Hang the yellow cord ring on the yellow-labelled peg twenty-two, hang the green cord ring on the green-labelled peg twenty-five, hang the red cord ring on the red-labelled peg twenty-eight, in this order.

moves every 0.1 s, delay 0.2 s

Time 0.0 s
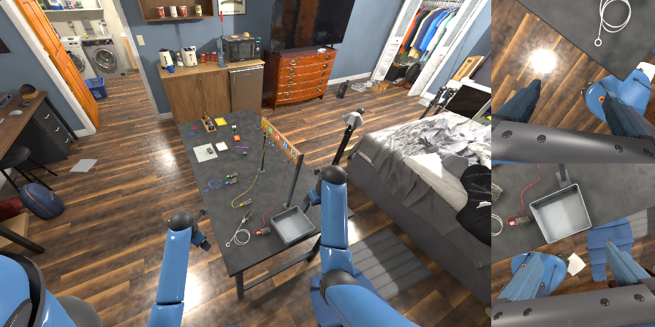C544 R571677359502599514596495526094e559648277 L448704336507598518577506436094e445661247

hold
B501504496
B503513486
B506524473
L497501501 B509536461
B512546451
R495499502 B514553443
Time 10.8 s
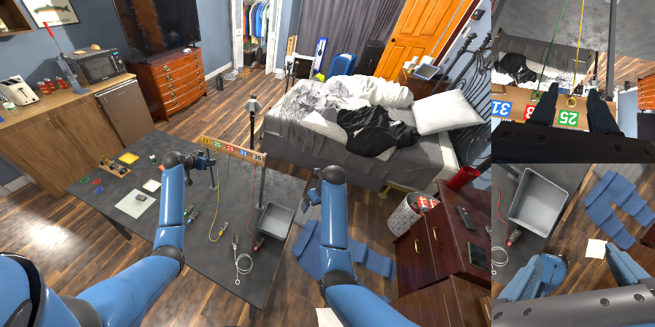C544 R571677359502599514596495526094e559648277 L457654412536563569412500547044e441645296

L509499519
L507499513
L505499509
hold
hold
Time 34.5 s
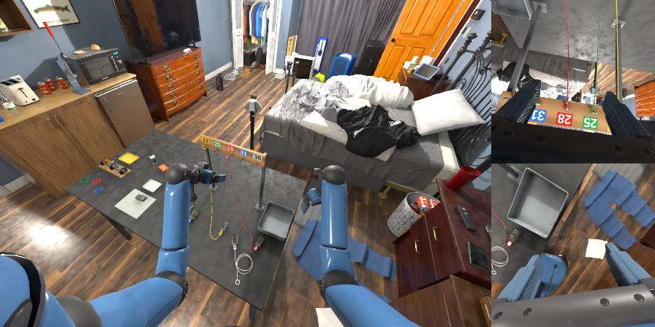C544 R571677359502599514596495526094e559648277 L464654387533568565411500545094e445654279

done
